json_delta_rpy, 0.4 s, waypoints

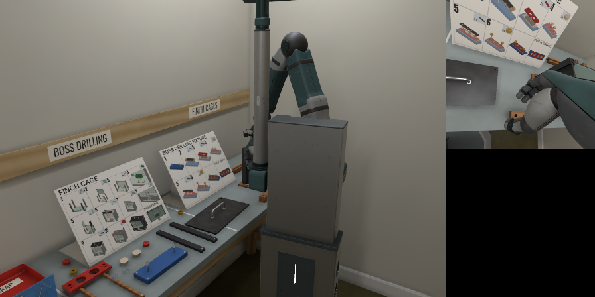R 223 315 196, -27 -24 -93, 60 72 -36, 46, tips 15 16 125, 21 77 125, 5 78 125. Base. Camera -1235 -265 798, 85 43 -31, 44 -90 -2

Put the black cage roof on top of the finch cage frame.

{"arm": {"position": {"x": -106.0, "y": 52.6, "z": -58.8}, "rotation": {"roll": -9.6, "pitch": 5.3, "yaw": 24.2}, "grip": 0.49, "thumb": {"thumb_x": 0.2, "thumb_y": -1.0, "thumb_z": 0.0}, "index": {"index_x": 0.0, "index_y": 0.5, "index_z": 0.0}}}
